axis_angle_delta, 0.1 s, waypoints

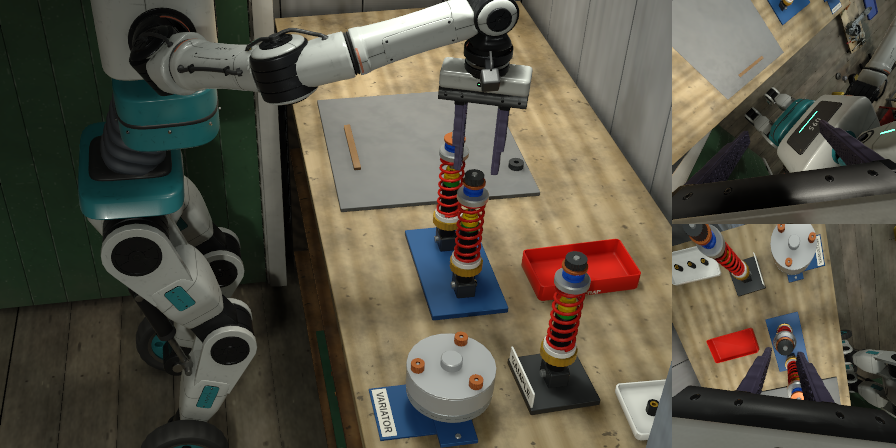R 508 -511 268, 0 1 -100, -91 41 0, 46. L 276 91 466, -28 -31 -91, -51 -76 41, 128. Base. Camera 76 -1685 1124, 14 77 -62, 98 -18 -1

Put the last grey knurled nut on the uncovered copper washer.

right position: 1.8 3.6 2.6; rotation: -0.09 -0.01 -1.00 0.8
left position: 0.0 0.0 0.0; rotation: 0.31 0.87 0.39 0.2
base: 0.0 0.0 0.0
